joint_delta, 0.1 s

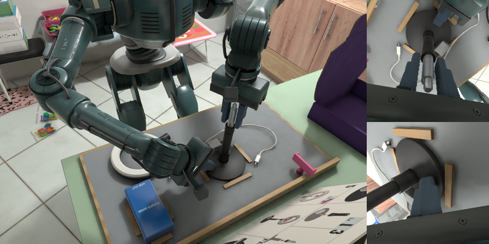R joints 76 33 -85 67 125 -68 -168, 547 -89 37, -12 70 -70, 12 -69 -71, 0. L joints 111 -5 -110 51 -61 87 167, 541 -40 175, 1 0 -100, -90 -44 -1, 24. Torso joints 308. Base. Camera 878 -368 598, -62 36 -69, 48 88 3

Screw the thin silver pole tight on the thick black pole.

R496497493495494497500500 L497500502494502501496476 B500500500
